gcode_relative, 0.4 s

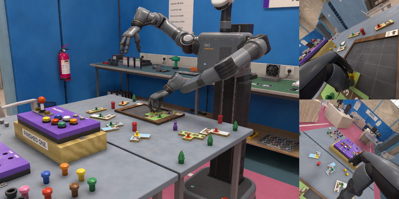R 490 -332 389, 0 0 -100, 100 0 0, 96, tips 17 -13 122, 29 106 123, 6 107 125, -13 40 67. L 371 -266 34, 7 -9 -99, -75 66 -11, 9, tips 16 -34 123, 25 -64 125, 6 -55 122, -13 -42 58. Base. Camera 1618 742 511, -74 -62 -25, -64 77 0

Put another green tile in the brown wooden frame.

T2 G91 G1 X-0.4 Y-0.7 Z13.8 A0.0 B0.0 C0.0 S36.8
T2 M100 (thumb) 1.0 14.6 0.0
T2 M100 (index) 0.4 -7.7 -0.1
T2 M100 (middle) 0.0 -13.1 1.8
T2 M100 (ring) 0.2 1.6 4.3
